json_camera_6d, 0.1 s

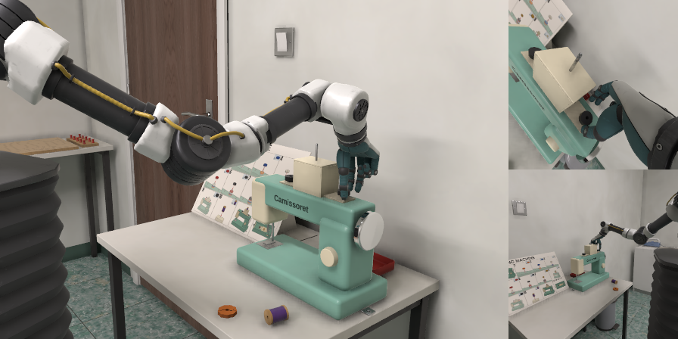R 209 43 1073, -1 97 24, 48 -21 85, 52, tips 15 13 124, 23 79 126, 6 80 125, -10 40 66, -22 39 60. Base. Camera 559, 1 -97 -24
{"arm": {"position": [0.209, 0.043, 1.073], "rotation": [-0.878, -0.127, 0.463, 0.479, -0.205, 0.853], "gripper": 0.052, "thumb": [0.015, 0.013, 0.124], "index": [0.023, 0.079, 0.126], "middle": [0.006, 0.080, 0.125], "ring": [-0.010, 0.040, 0.066], "little": [-0.022, 0.039, 0.060]}, "base": [0.000, 0.000, 0.000]}

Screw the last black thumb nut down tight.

{"arm": {"position": [0.203, 0.040, 1.081], "rotation": [-0.877, -0.124, 0.463, 0.480, -0.208, 0.852], "gripper": 0.040, "thumb": [0.014, 0.014, 0.124], "index": [0.023, 0.080, 0.126], "middle": [0.006, 0.081, 0.126], "ring": [-0.010, 0.040, 0.066], "little": [-0.021, 0.039, 0.059]}, "base": [0.000, 0.000, 0.000]}
